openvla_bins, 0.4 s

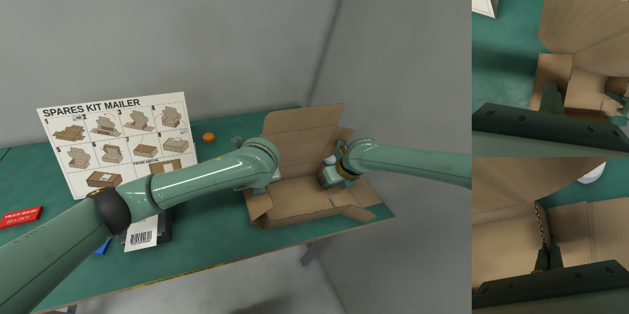R 313 97 667, -6 50 86, 97 -18 17, 3. L 53 77 554, 8 32 94, 97 -25 0, 0. Base. Head 0 47. Camera 1380, 0 -68 -73

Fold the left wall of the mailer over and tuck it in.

128 128 128 128 128 128 0 138 126 130 128 108 139 194 128 128 128 128 128
